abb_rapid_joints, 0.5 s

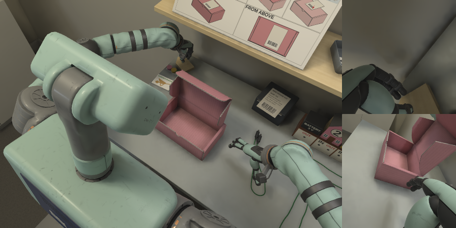R joints 42 84 -40 128 113 -63 9, 374 -220 886, -21 1 -98, 50 86 -10, 81, tips 13 -31 89, 18 110 90, 3 110 91. L joints 71 46 -57 71 70 -66 56, 681 205 848, 0 0 -100, -99 10 0, 17, tips 13 -25 105, 18 -53 105, 4 -56 105. Torso joints 208. Base. Camera -15 -226 1653, 45 32 -83, 59 -81 0
T_ROB_R: MoveAbsJ [41.8,84.4,-40.2,128.3,113.1,-63.0,9.2], vmax, fine, tool0;
T_ROB_R: g_MoveTo 80.6;
T_ROB_R: Set_thumb [13.1,-31.4,88.6];
T_ROB_R: Set_index [17.8,109.8,89.7];
T_ROB_R: Set_middle [3.4,110.3,90.6];
T_ROB_L: MoveAbsJ [70.6,45.5,-57.0,70.9,69.9,-66.1,55.8], vmax, fine, tool0;
T_ROB_L: g_MoveTo 16.9;
T_ROB_L: Set_thumb [12.7,-25.3,104.6];
T_ROB_L: Set_index [17.6,-53.2,105.4];
T_ROB_L: Set_middle [3.6,-56.2,105.1];
Set_torso [207.7];
Set_base [0.0,0.0,0.0];

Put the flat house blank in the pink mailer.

T_ROB_R: Set_thumb [13.6,-31.4,89.3];
T_ROB_R: Set_index [18.0,110.4,90.0];
T_ROB_R: Set_middle [3.3,110.3,90.5];
T_ROB_L: g_MoveTo 0.0;
T_ROB_L: Set_thumb [12.8,-33.7,104.6];
T_ROB_L: Set_index [17.6,-42.8,105.5];
T_ROB_L: Set_middle [3.6,-46.6,105.2];
Set_base [0.1,0.0,0.0];
